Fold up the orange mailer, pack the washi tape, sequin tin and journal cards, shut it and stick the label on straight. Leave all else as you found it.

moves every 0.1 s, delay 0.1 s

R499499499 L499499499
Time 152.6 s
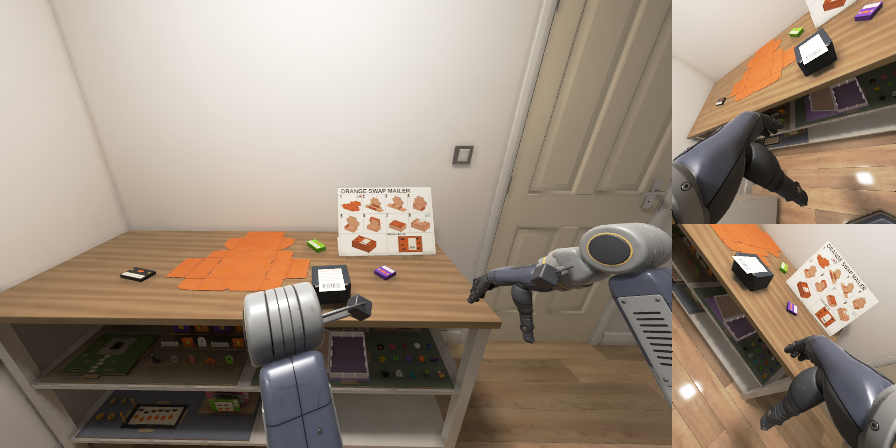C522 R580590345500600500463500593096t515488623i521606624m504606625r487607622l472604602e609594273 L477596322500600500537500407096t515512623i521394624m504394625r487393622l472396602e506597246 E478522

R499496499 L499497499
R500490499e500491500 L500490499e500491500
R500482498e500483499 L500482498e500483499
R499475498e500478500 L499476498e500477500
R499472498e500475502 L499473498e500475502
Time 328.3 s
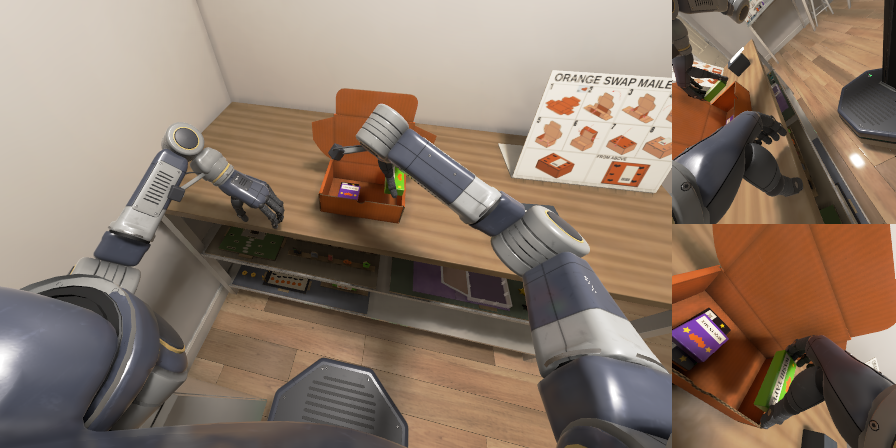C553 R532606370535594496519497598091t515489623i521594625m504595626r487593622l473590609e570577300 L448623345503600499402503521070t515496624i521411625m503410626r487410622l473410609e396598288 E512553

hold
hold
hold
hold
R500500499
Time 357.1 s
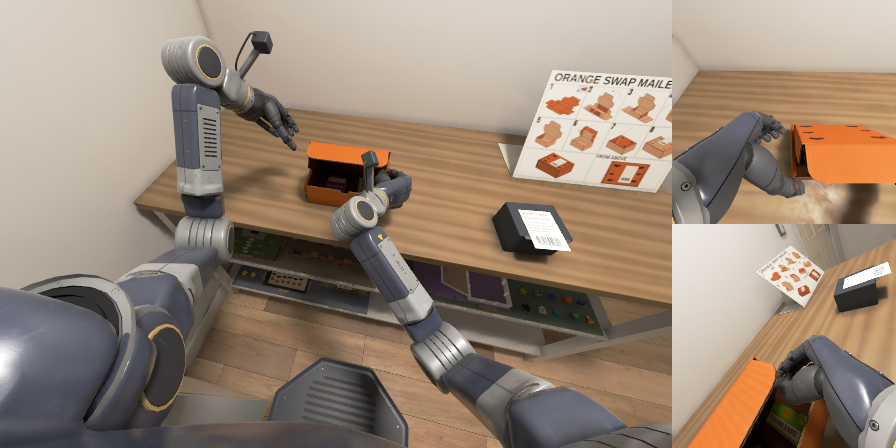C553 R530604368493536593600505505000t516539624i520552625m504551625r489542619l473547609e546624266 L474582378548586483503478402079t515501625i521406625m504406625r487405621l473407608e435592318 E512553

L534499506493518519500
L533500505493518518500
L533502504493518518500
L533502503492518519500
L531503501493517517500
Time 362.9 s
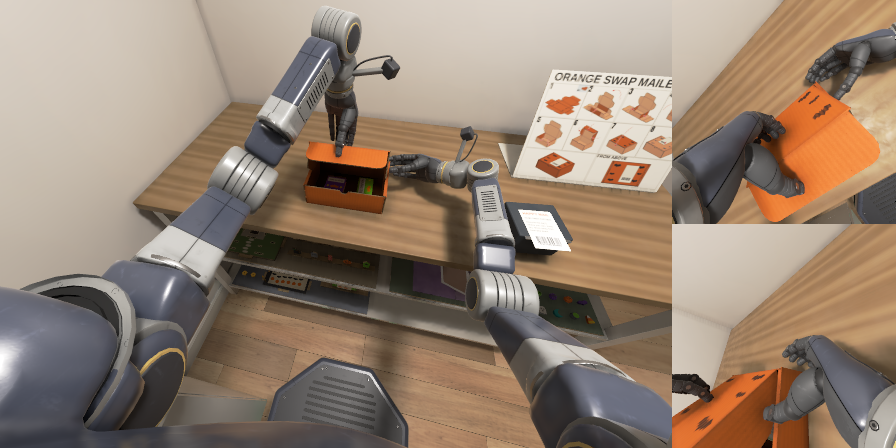C553 R539615390401516507513539591082t515498624i521595625m504595625r488596621l472596607e569605286 L502592378487590458474457414080t515500625i521406625m504406625r487405621l473408608e457571325 E512553

R494501496503494499500 L496500498501499500500
R489502493507489499500 L494501498t500498500
R490503494510491499500 L495501499501499500500t499499499
R495505495512496500500
R498505496514499500500
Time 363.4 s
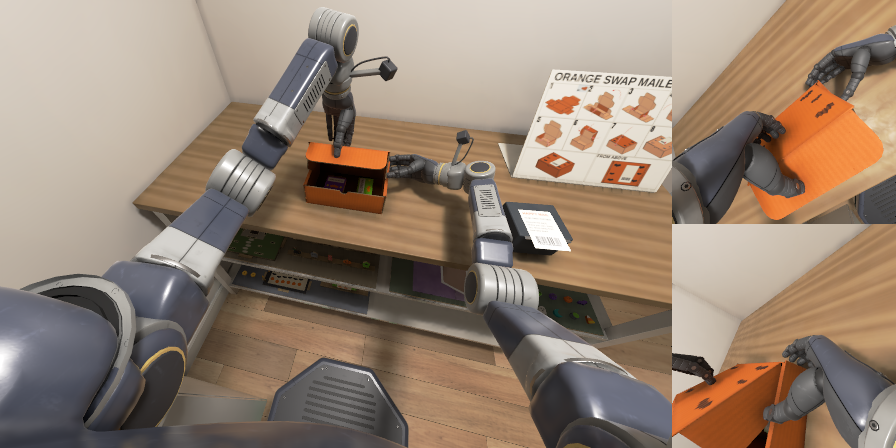C553 R536617388401517498502526596082t515498624i521595625m504595625r488596621l472596607e568603287 L501592378488591459476458413079t516500624i521406625m504405625r487405621l473408608e456572325 E512553

R499505497513500500500
R498505497508500499500t497501500
Rt494501500 Lt499500500
Rt490501500
Rt488501500
Rt487501500 L499500499501500499500
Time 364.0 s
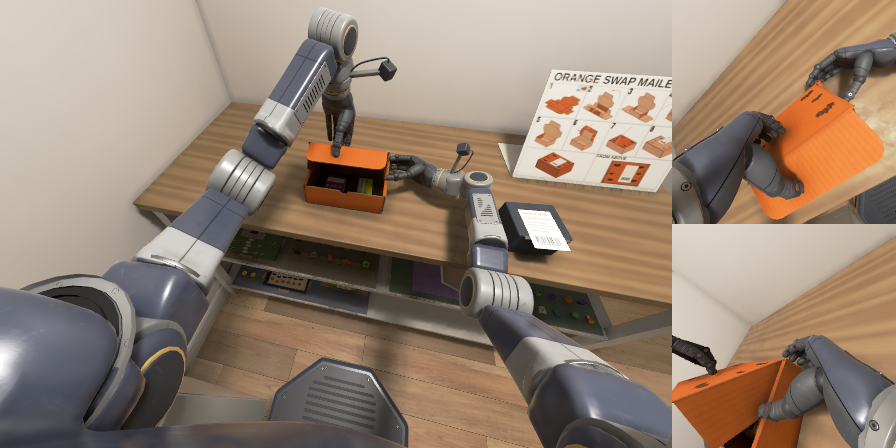C553 R536618388401517500502514599082t522498624i521595625m504595625r488596621l472596607e567605286 L500592378488591460476458413080t515500624i521406625m504405625r487405621l473408608e455572325 E512553

Rt486501499 L498502497509500497500t499500501
Rt485501499 L498504496518500495500
Rt483501499 L497505494522500494500
Rt483502499 L497505494523500494500
Rt482502499 L498505495524500493500t499499500
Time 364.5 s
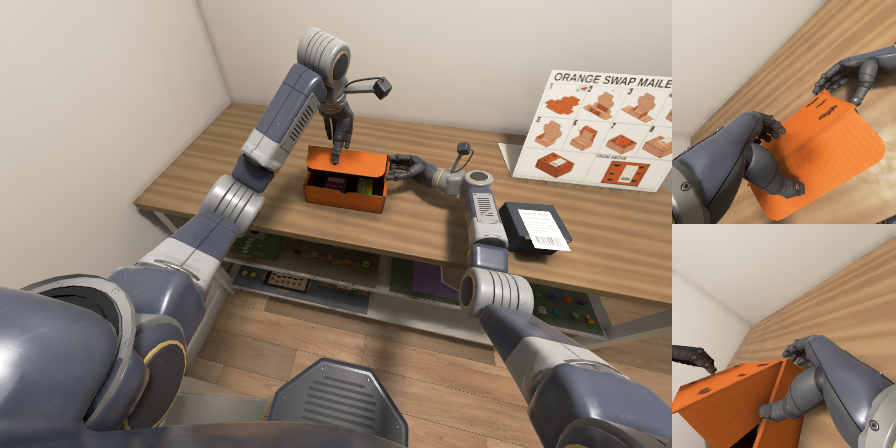C553 R536617388401517500502514599082t520498625i521595625m504595625r488596621l472596607e567605287 L500594378496599489473488404081t515502625i521406625m504406625r487405621l473408608e446588321 E512553

Rt482501498 L499506497524500493500
Rt481501498 L499506499522500493500t499498500
Rt480501498 L499507501520501494500t499497500
L499509502517501495500t499496500
Rt480501498 L499511501514500496500t499495500
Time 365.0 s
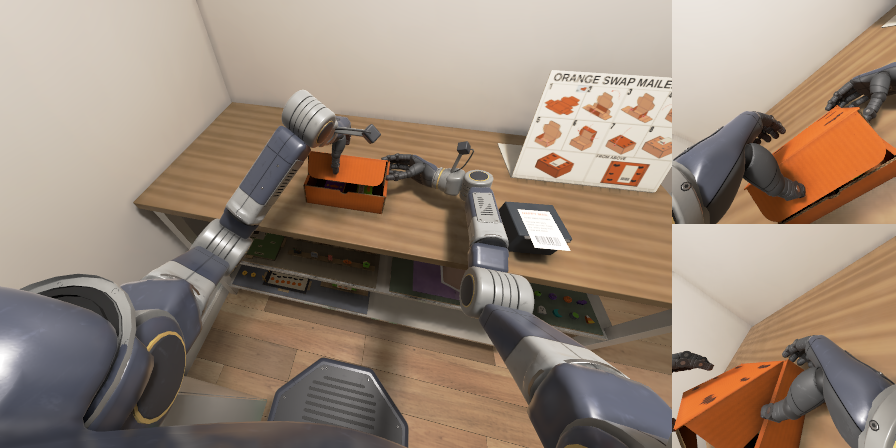C553 R536617388401516500502515599082t518499625i521595625m504595625r488596621l472596607e567605287 L500597379508596527474528408083t516504624i521406625m504406625r487405621l473407608e438606310 E512553

Rt479501497 L499513499509500497500t498494501e491518482
L499515498505500499500t498494501
Rt478501497 L499516498t499494501
L500518499498500501500t499493501
Rt478502497 L499520500492500502500t499493501
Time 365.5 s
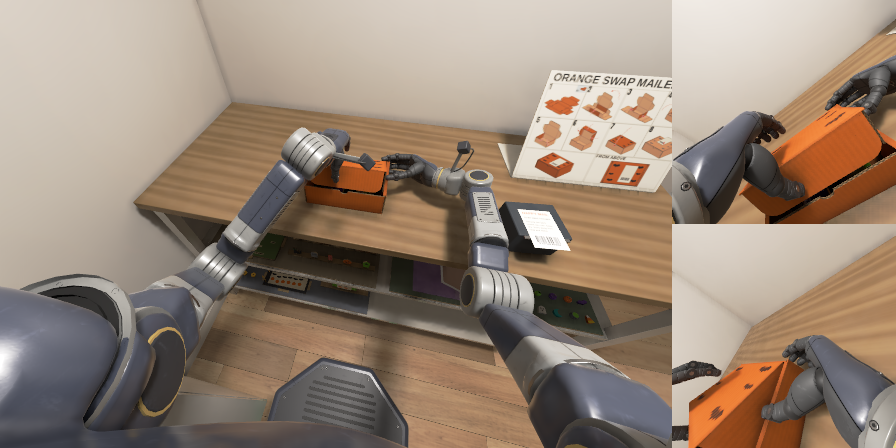C553 R536616389401516500502515599082t517498624i521595625m504595625r488596621l472596607e567604287 L500604378509594533474535410082t515503624i521406625m504406625r487405621l473407608e436612303 E512553

Rt478502497 L499519500487500503500
Rt477502496 L500512500491500503500t499493501
hold
L500501500500500500500
Rt477503497
Rt477503497 L499501502499500500500
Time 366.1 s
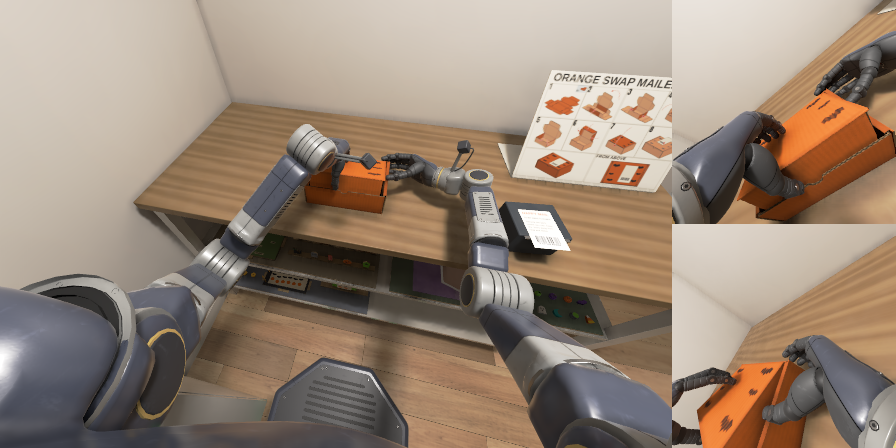C553 R536616389401516500502515599082t516498624i521595625m504595625r488596621l472596607e567604287 L500609377506598521474522406079t515500625i521406625m504406625r487405621l473407608e437611305 E512553

L500502502495500501500
L500502501490500503500
L500502501488500504500
L500504501487500504500t499496500
L500507501486500504500t500498500
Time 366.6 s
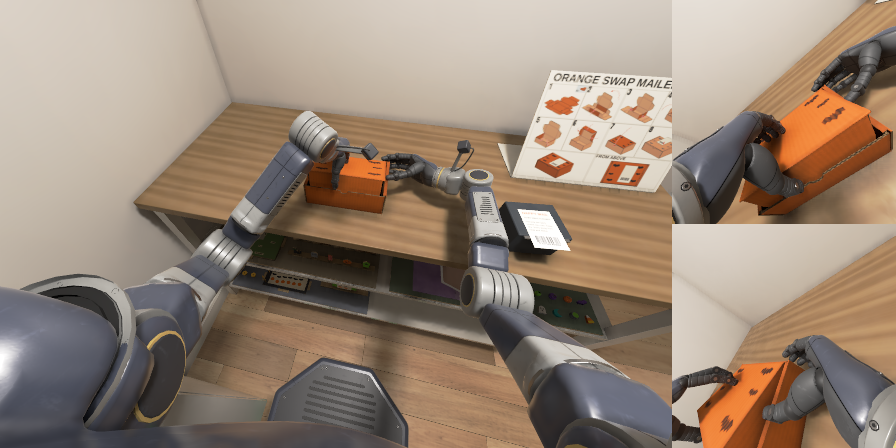C553 R536616389401516500502515599082t516498624i521595625m504595625r488596621l472596607e567604288 L500609377502600508473509404078t514498625i521405625m504404624r487405621l473407608e440605311 E512553

L500507501486500504500
Rt478502497 L500506501485500504500
L500507501486500504500t500498500m500502502
L500504500491500502500t500502500
Rt478503497 Lt500503500
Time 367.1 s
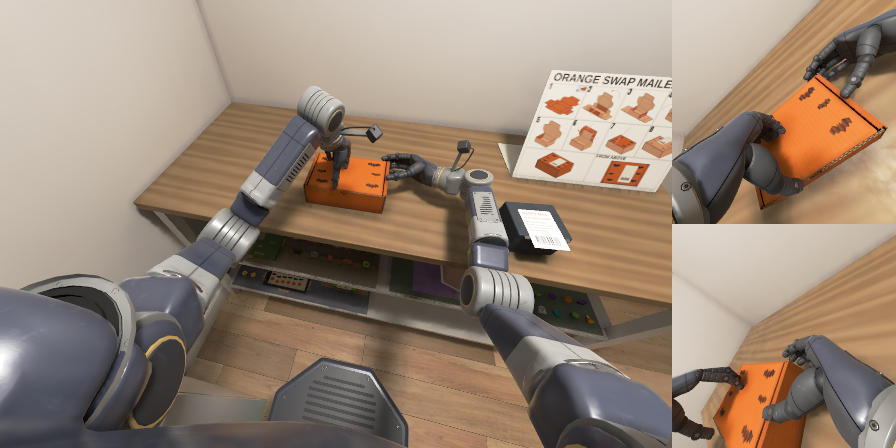C553 R536616389401516500502515599083t516498624i521595625m504595625r488596621l472596607e567604287 L500611377495599486473485405076t515497625i521406625m504405625r487405621l473407608e444597316 E512553

Lt500503500
Lm499503501
Rt479503497
Re507500498
R498508498e512499497 Lm500504500
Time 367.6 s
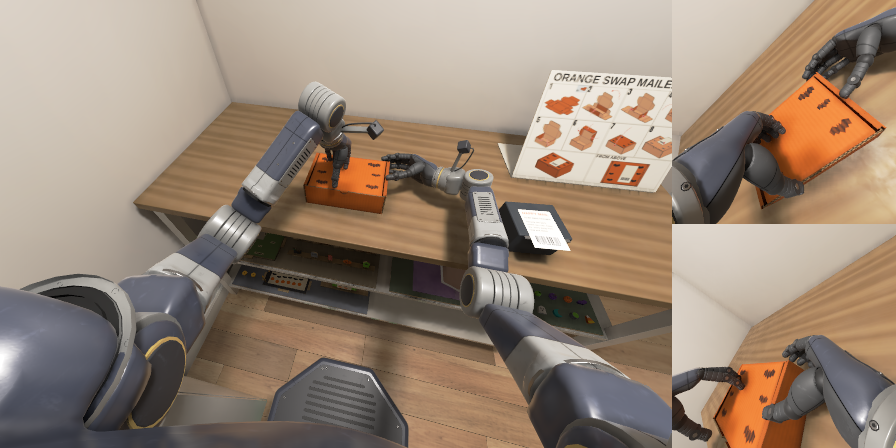C553 R536616389401516500502515599082t516498624i521595625m504595625r488596621l472596607e568604287 L500611377496599485473485405080t514500625i521406625m504404626r487405621l473407608e444597316 E512553

R499508498e513498497
Re512498497
Rt480503497e512498497
Re511498498
Rt480503498e511497498
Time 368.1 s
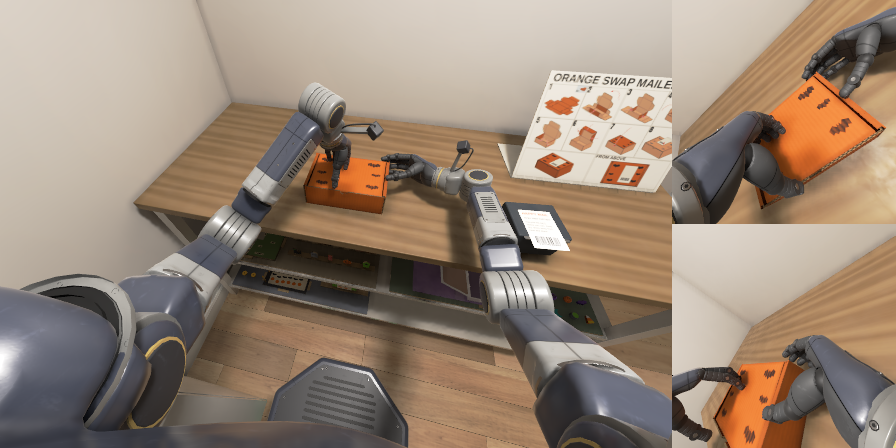C553 R536616389401516500502515599082t516498624i521595625m504595625r488596621l472596607e576602286 L500611376496599485473485405079t514500625i521406625m504406625r487405621l473407608e444598316 E512553

Re511495499
Re510495499
Re509495499
Rt481503497e508495500
hold
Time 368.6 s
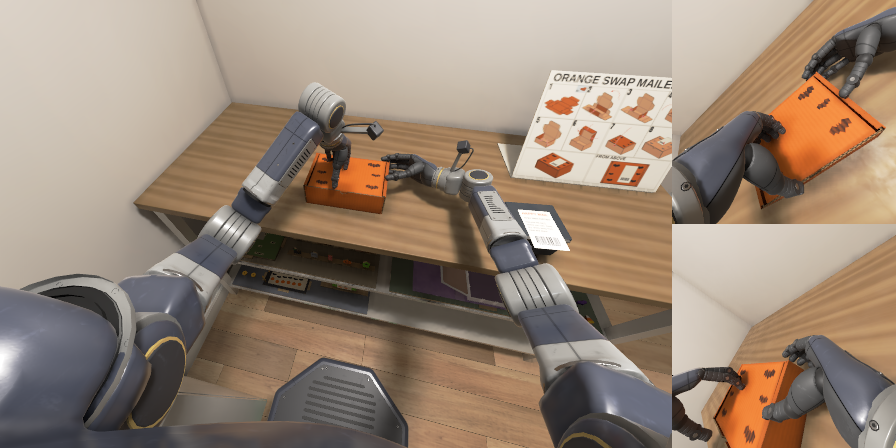C553 R536617389401516500502515599082t516498625i521595625m504595625r488596621l472596607e582599285 L500611376496599485473485405079t514500625i521406625m504406625r487405621l473407608e444598316 E512553

hold
Rt481503498 Lm500503501
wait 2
R506497499t492508500i500494500m500494500r500494500l501497501 L500487498t501496500i500506500m500507500r500506500l500507502
R514486500502500498500t497512500i500488500m500488500r500487500l501492503 L499473499499502501500t501490500i500512500m500512500r500513500l500513502
R527480491507502495500t500512500i500488500m500488500r500487500 L497475505504511501500t500490500i500512500m500512500r500512500l500512501e494485508
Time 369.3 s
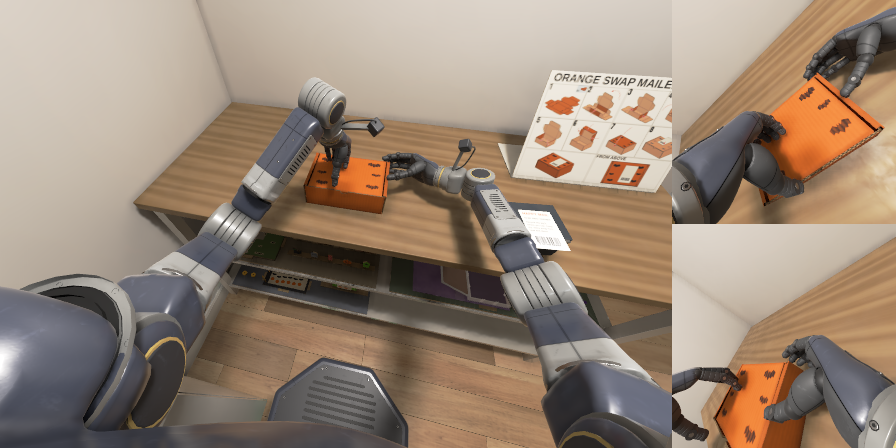C553 R539614388402518500502515599070t511504624i521589625m504589625r488590621l473593608e584597284 L500605376495599485472484405069t515496625i521412625m504413625r487412621l473414610e445594317 E512553

R535479479511504491500t504510500i500488500m500488500r500488500l500486501 L493489509508521501500t500490500i500512500m500512500r500512500l499507499
R537485466515506487500t503510500i500488500m500488500r500488500e533517456 L490496510510525502500t500491500i500512500m500512500r500512500l499507499
R534489458518507484500t501510500i500489500m500489500r500489500l500491499e528522447 L490498511511526502500t500491500i500512500m500512500r500512500l500509500
R532492455519507483500t501510500i500495500m500495500r500495500e519524444 L490499512511526501500t500491500i500505500m500505500r500505500l500505500
R531492455519507483500t500499500m499500500r500497500l500495500 L489499513511526501500t500490500i500505500m500504500r500505500l500504500
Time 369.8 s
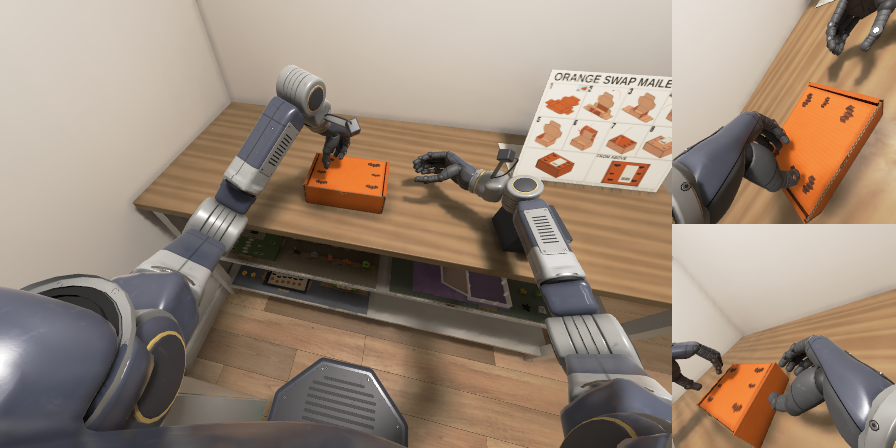C553 R558607372410539519514485598037t515520624i521572625m504572625r488572621l473577609e599607260 L495602383489599506434498425036t515482625i521430625m504431626r487429621l473428609e437594317 E512553

R530492455519507482500t501509498i500493499m500496499 L489499513511526501500t501491498i500507499m500504499
R530493455519507482500t500502500i500498500m500498500 L489499512511526501500t500498500i500503500m500502500
R531494456519507483500t500510498i500496499 L489500512511526502500t500492498i500504499m500503499
R531494456519507483500t501519495i500491498m500495499e475522458 L488500512511526502500t501481495i500508498m500505499
R531495456519507482500t500498500i500502500m500500501e469520463 L488499512511527502500t499500500i500498500m500499500
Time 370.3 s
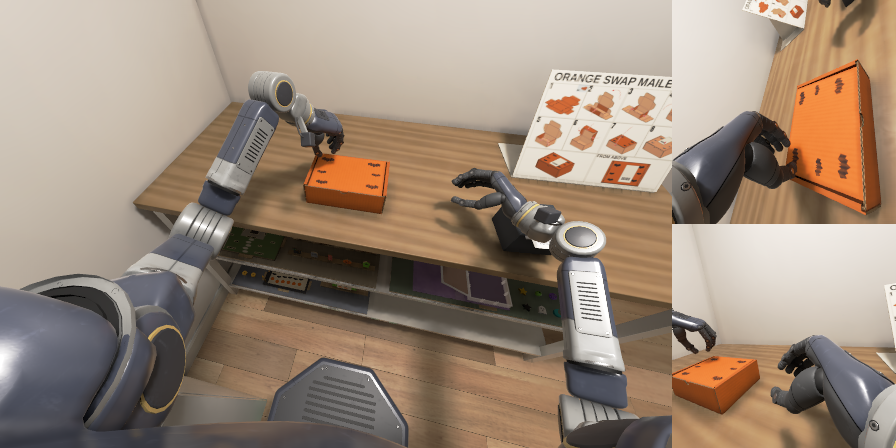C553 R576604349431554549517446583022t515531622i521566624m504569625r488571621l473573609e591621233 L490602391496595530406506466016t516467623i521437624m504435625r487432621l472430609e431594315 E512553

R531495456519507482500m500501500e463520470 L488499513512527501500t499506502
R531496455519507482500t499488503e460518478 L488500513512526501500t499511503
R531496456519507482500m500501500e460515485 L489500512510524502500
R531496456519507483500e461512495 L493499507506515501500
R532497456518507483500e466510505 L498499501503506500500
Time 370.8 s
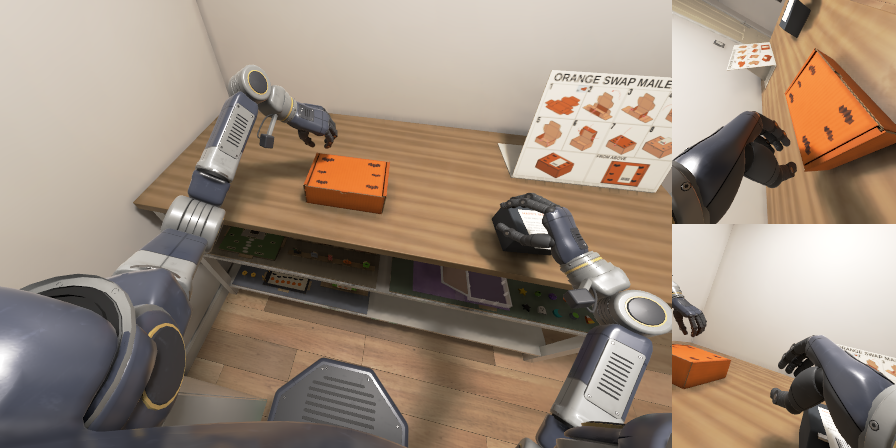C553 R594602326460550577504417556032t515523624i521570625m504570625r488571621l473573609e569630222 L485601399510589545401507509026t515474624i521433625m504433625r487432621l472430609e429590317 E512553

R535501457514505486500e481506508
R539505459511503490500e498501506
R541507459509503492500e509498502
R539507462508502493500e513497501
R524504476505501496500
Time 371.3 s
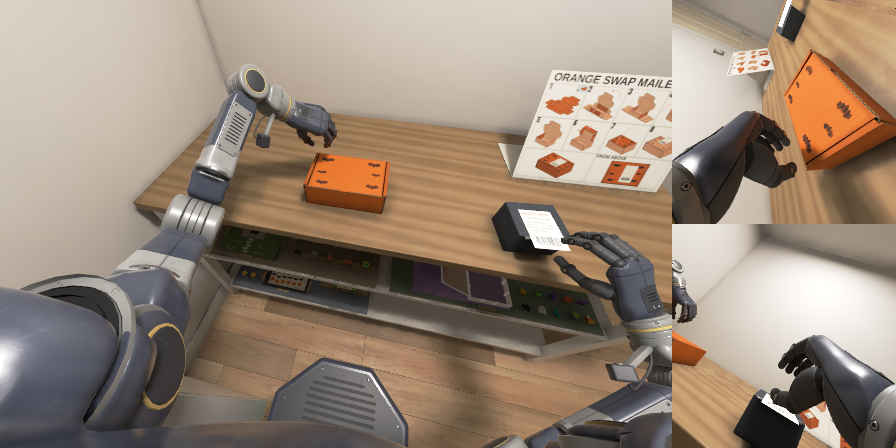C553 R615603305476539589490408537032t515523624i521570625m504570625r488571621l473573609e566631225 L485601399511588546401507511026t515474624i521433625m504433625r487432621l472430609e429590317 E512553

R508501492
hold
hold
hold
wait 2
L499499499
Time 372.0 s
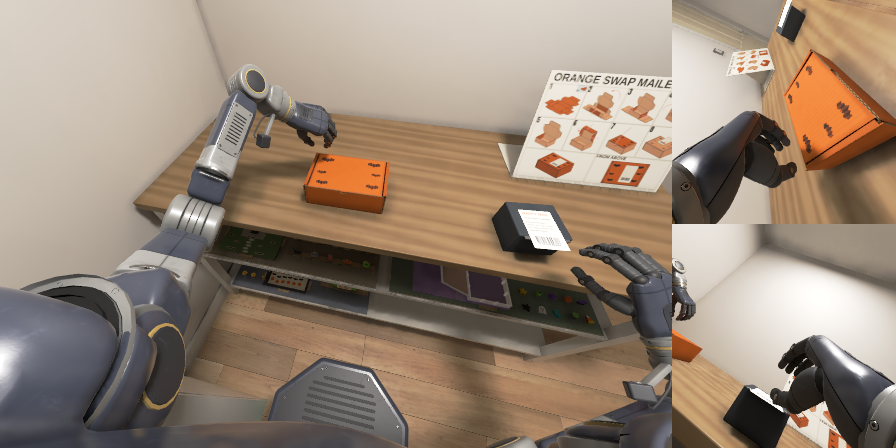C553 R617604303477538590489407536032t515523624i521570625m504570625r488571621l473573609e567631225 L485601398511588546401507511026t515474624i521433625m504433625r487432621l472430609e429590317 E512553

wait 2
R505518511500497500500
R509534523500495500500
R508528526500496501500
R505513523
R502503521
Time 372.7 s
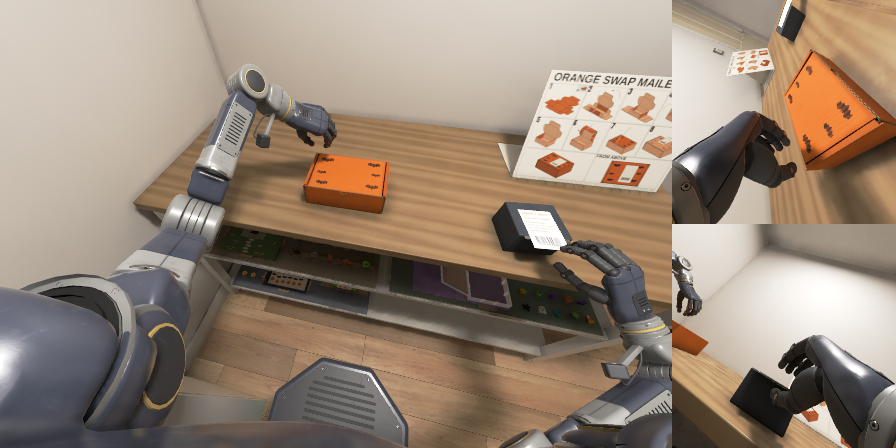C553 R620614313471537588488407535032t515523624i521570625m504570625r488571621l473573609e574629227 L485601398511588546401507511026t515474624i521433625m504433625r487432621l472430609e429590317 E512553

R501500519
R501499511
R500499503
hold
hold
Rt500504500i500497500m500496500r500496500l500496500
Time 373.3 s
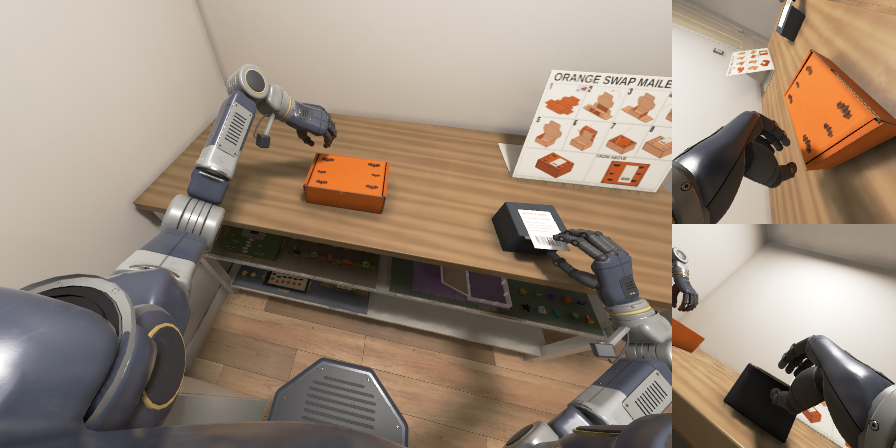C553 R621614319472537588488407536032t515523624i521570625m504570625r488571621l473573609e576628228 L485601398511588546401507511026t515474624i521433625m504433625r487432621l472430609e429590317 E512553

Rt500505500i500496500m500495500r500495500l500495500
Rt500505500m500495500r500495500l500495500
Rt500504500i500496500m500495500r500495500l500495500
Rt500504500i500496500m500495500r500495500l500495500
Rt500504500i500496500m500495500r500495500l500495500
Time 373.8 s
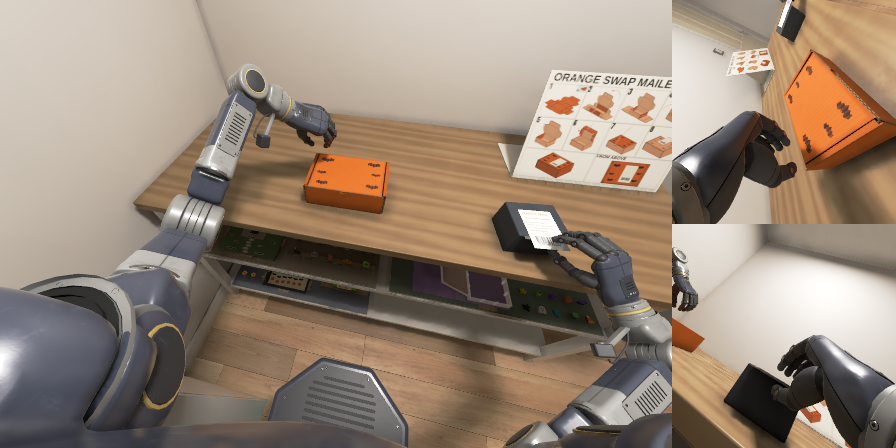C553 R621614318472537588488407536019t515530624i521564625m504563625r488563622l472566609e576628228 L485601398511588546401507511026t515474624i521433625m504433625r487432621l472430609e429590317 E512553

Rt500504500i500496500m500495500r500495500l500495500
Rt500504500i500496500m500495500r500495500l500495500
Rt500504500i500496500m500495500r500495500l500495500
Rt500504500i500496500m500495500r500495500l500495500
Rt500504500i500496500m500495500r500495500l500495500
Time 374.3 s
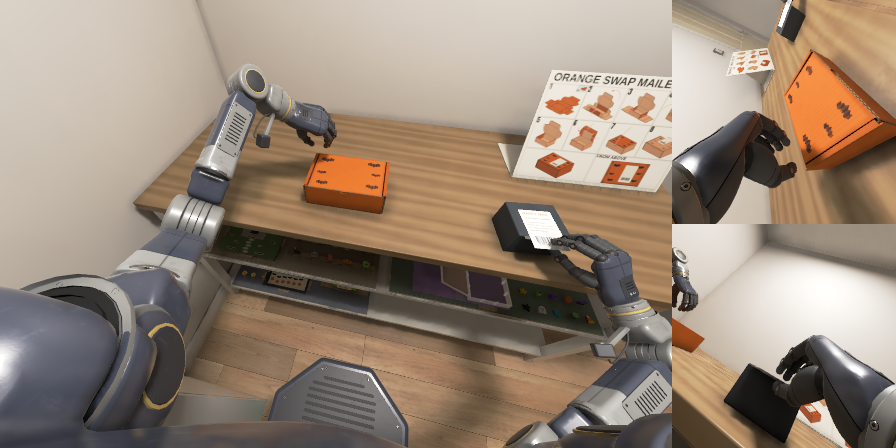C553 R621614318472537588488407536006t515536624i521558625m504555626r488555622l472558609e576628228 L485601398511588546401507511026t515474624i521433625m504433625r487432621l472430609e429590317 E512553

Rt500504500i500496500m500495500r500495500l500495500
Rt500505500i500496500r500497500
Rt499500500i500495500m500499499
Rt500502499i500498500m500497499r500498500l501498500
Rt500506498i500499499m500496498r500496500l500496500
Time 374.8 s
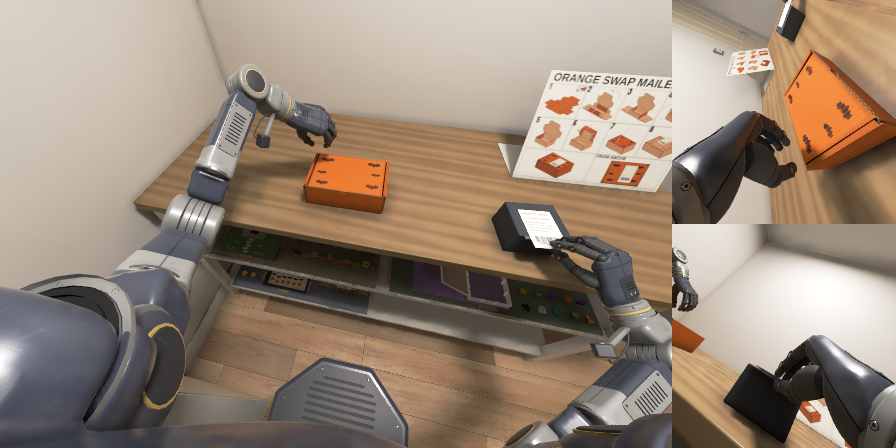C553 R621614318472537588488407536000t515537625i521553626m504552626r488551622l472553609e576628228 L485601398511588546401507511026t515474624i521433625m504433625r487432621l472430609e429590317 E512553

Rt501512496i500498498m500495498
Rt501514495i500497498r500498499l500498500
Rt501513496r501496498
R499501500500500500500i499496499m501495498
Rt501511497
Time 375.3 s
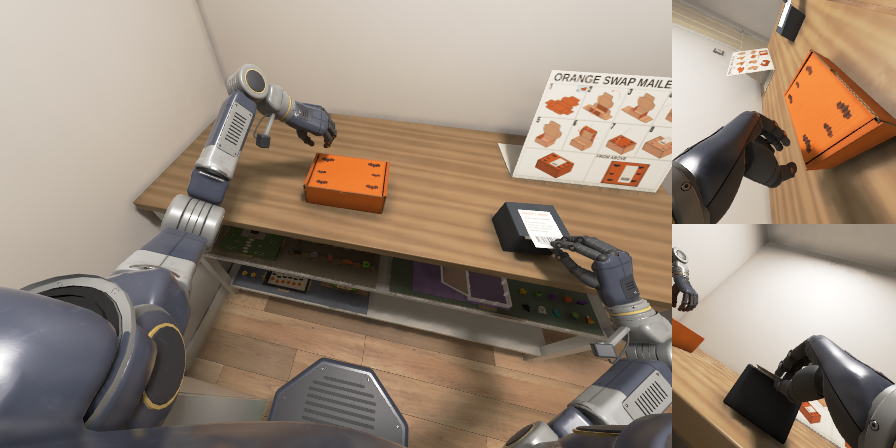C553 R621614319472537588488407535000t515540624i521553625m503552626r487550622l472549609e577628228 L485601399511588546401507511026t515474624i521433625m504433625r487432621l472430609e429590317 E512553

Rm501494497
hold
Rt501510496
R499499500
R500493500
R500486501
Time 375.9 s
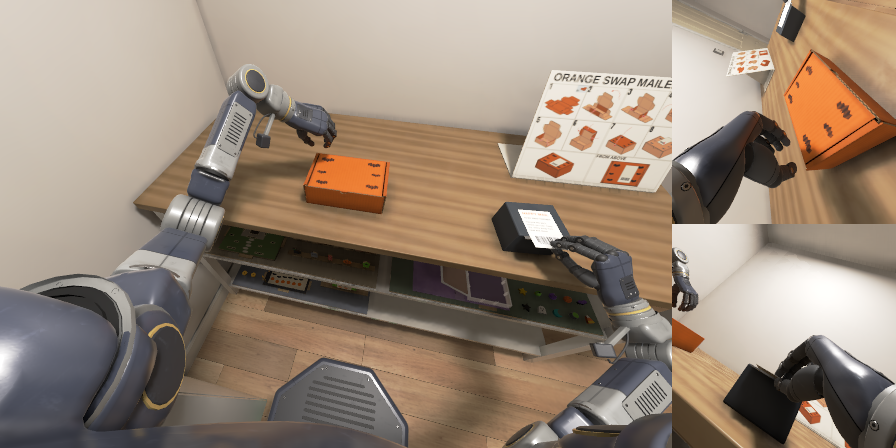C553 R621614319472537588488407535000t515540624i520552625m504552626r487549622l472549609e577628228 L485601399511588546401507511026t515474624i521433625m504433625r487432621l472430609e429590317 E512553

R500481502
R500479502i500496498m500497499r500499500
R500478501e507497498
R499476500e507497497
R499473495e506498497
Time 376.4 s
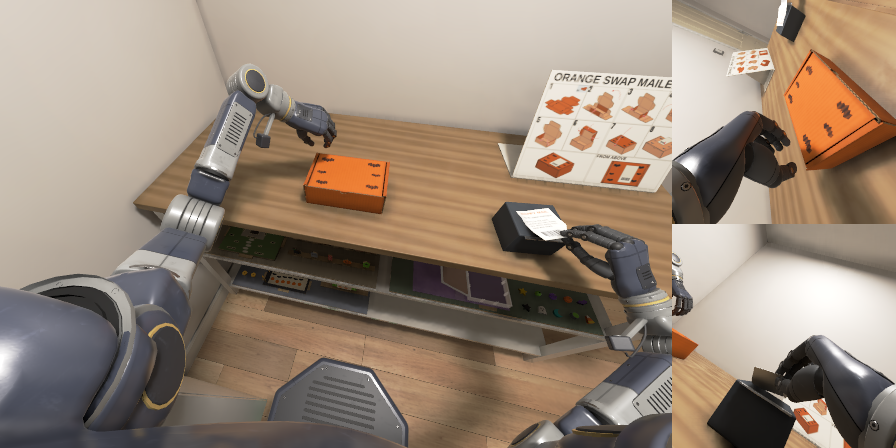C553 R621603320472538588488407536000t515542623i521553625m504550625r488546621l472549609e580627228 L485601398511588546401507511026t515474624i521433625m504433625r487432621l472430609e429590317 E512553

R496472493t500506498m500498499
R482481504501501501500t500504499i500497499m500499499
R465493519501502502500
R455500529501502503500
R452501532501502503500
